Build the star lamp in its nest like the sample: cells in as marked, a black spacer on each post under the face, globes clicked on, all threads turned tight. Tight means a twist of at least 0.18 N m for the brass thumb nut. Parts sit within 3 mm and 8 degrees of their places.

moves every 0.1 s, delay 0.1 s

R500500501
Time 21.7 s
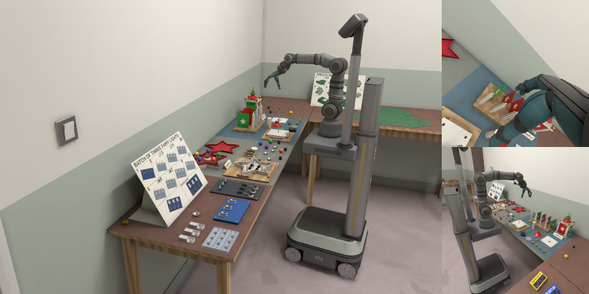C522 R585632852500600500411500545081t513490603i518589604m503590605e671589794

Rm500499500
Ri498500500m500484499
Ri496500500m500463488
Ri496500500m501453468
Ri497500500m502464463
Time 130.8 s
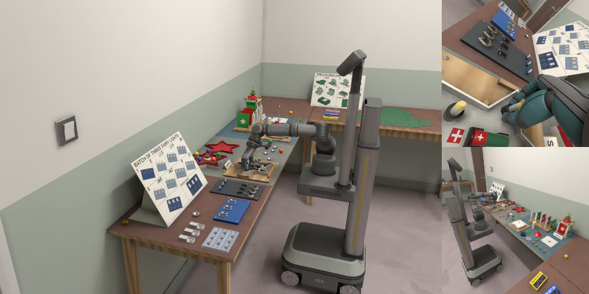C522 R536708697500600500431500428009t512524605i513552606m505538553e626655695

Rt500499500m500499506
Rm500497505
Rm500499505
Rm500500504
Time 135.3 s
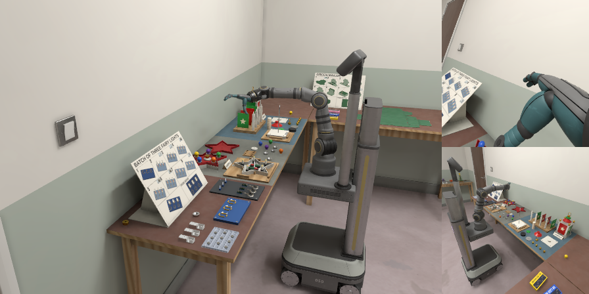C522 R520639749455568442418443497081t513469589i517610589m503610591e638629755

R476557549516505479500e462519522
R476563546518507478500e461521514
R478564541520508478500e461521507
R482560535521508479500
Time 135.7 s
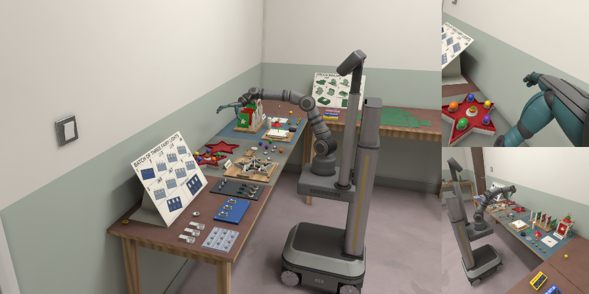C522 R512661768474588461405469494081t513469589i517610589m503610591e624636765

R485552530521508481500
R488542524520508485500
R491532519518506488500
R494523514515505491500
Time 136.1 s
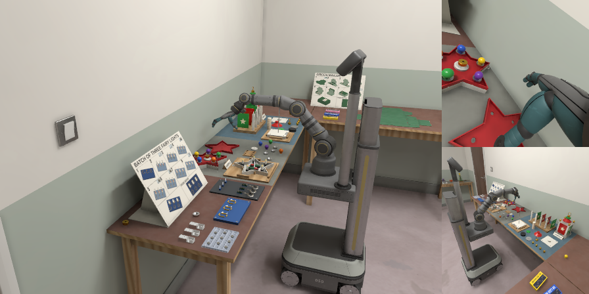C522 R506681780493599487400493499081t513469589i517610589m503610591e611644765

R496515510511503494500
R497508506506502497500
hold
hold
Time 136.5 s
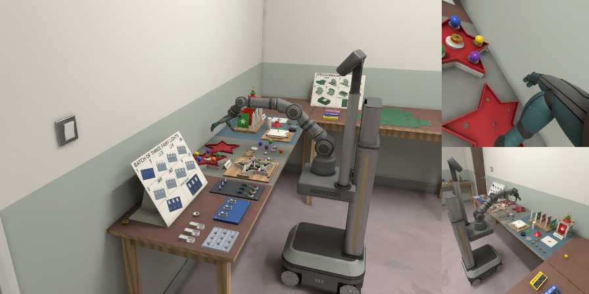C522 R505687784500600500400500502081t513469589i517610589m503610591e606648763

hold
hold
R499511501
R497523502500500501500
R496531502
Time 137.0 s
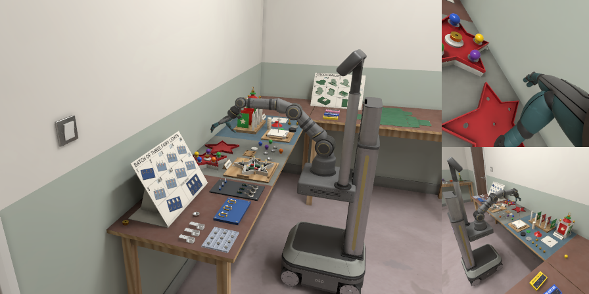C522 R505689784500600500400500502081t513469589i517610589m503610591e606648763

R496532502500500502500
R497528502
R497522502
R498513501
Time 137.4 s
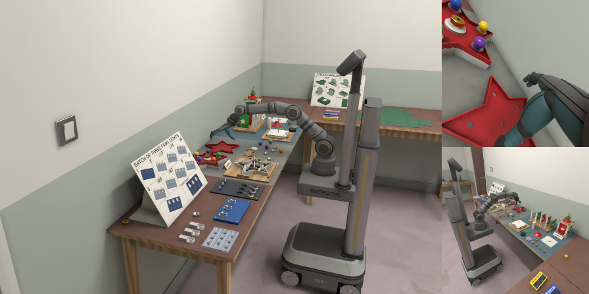C522 R503700784498600500400498502081t513469589i517610589m503610591e605649764

hold
hold
hold
R501511500
